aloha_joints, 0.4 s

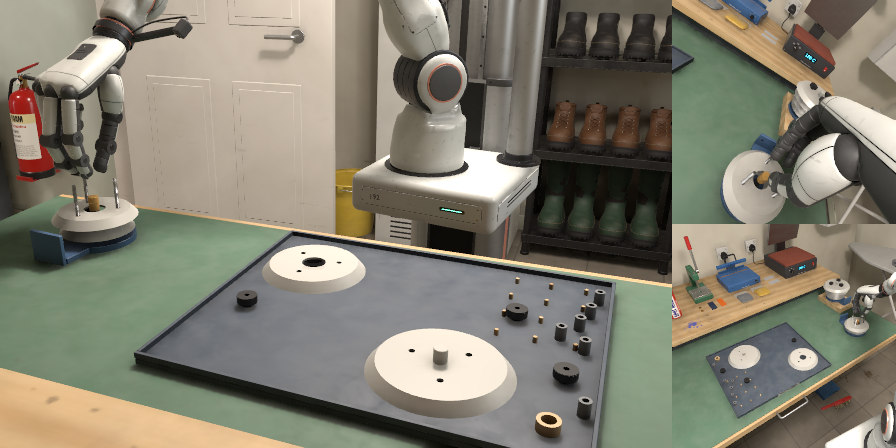R joints 40 20 96 33 44 -80, 634 -324 955, 9 2 -100, 100 -2 9, 16, tips 21 48 176, 33 85 178, 9 85 178, -14 57 90, -31 56 79. Torso joints 440. Base. Camera 1359 528 1263, -81 -46 -36, -50 87 0
[0.695, 0.348, 1.683, 0.585, 0.768, -1.391, 0.12, 0.021, 0.048, 0.176, 0.033, 0.085, 0.178, 0.009, 0.085, 0.178, -0.014, 0.057, 0.090, -0.031, 0.056, 0.079, 0.440, 0.000, 0.000, 0.000]

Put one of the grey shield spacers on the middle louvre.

[0.695, 0.348, 1.683, 0.584, 0.768, -1.391, 0.53, 0.021, -0.003, 0.178, 0.028, 0.139, 0.179, 0.008, 0.061, 0.121, -0.014, 0.057, 0.092, -0.031, 0.056, 0.082, 0.440, 0.000, 0.000, 0.000]
